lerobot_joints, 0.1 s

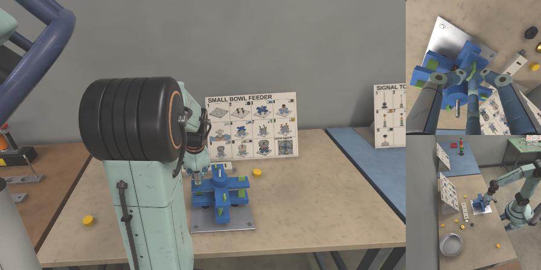R joints 9 -10 125 5 44 -14, 350 -45 161, 18 0 -98, 98 4 18, 1, tips 0 -13 147, 5 4 145, -6 3 146. Torso joints 160. Base. Camera -249 -73 718, 84 0 -54, -3 -100 -5
{"j1.pos": 8.6, "j2.pos": -10.4, "j3.pos": 125.3, "j4.pos": 4.6, "j5.pos": 43.6, "j6.pos": -13.9, "grip.pos": 1, "thumb_x.pos": 0.0, "thumb_y.pos": -12.8, "thumb_z.pos": 146.7, "index_x.pos": 5.4, "index_y.pos": 3.5, "index_z.pos": 145.2, "middle_x.pos": -6.1, "middle_y.pos": 3.2, "middle_z.pos": 145.8, "t1.pos": 160.3, "forward.pos": 0.0, "left.pos": 0.0, "turn_left.pos": 0.0}

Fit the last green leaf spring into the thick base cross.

{"j1.pos": 8.6, "j2.pos": -9.0, "j3.pos": 126.2, "j4.pos": 4.8, "j5.pos": 41.2, "j6.pos": -14.2, "grip.pos": 5, "thumb_x.pos": -1.0, "thumb_y.pos": 6.3, "thumb_z.pos": 135.7, "index_x.pos": -7.7, "index_y.pos": -11.4, "index_z.pos": 133.2, "middle_x.pos": 6.9, "middle_y.pos": -11.7, "middle_z.pos": 133.9, "t1.pos": 160.3, "forward.pos": 0.2, "left.pos": -0.1, "turn_left.pos": 0.0}
